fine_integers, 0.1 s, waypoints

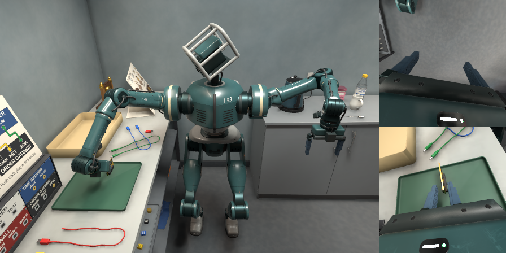R 355 -488 56, -76 -2 -65, -3 100 0, 25. L 295 454 116, 0 0 -100, 0 100 0, 110. Base. Camera 1214 2 750, -87 -10 -49, -9 100 -4
35538,-48818,5552,336,-22797,96,2474,29495,45411,11572,18,31407,6,11000,0,0,0

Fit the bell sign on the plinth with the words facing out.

35543,-48825,5037,332,-22800,96,2474,29501,45410,11568,18,31408,7,11000,-17,1,-1
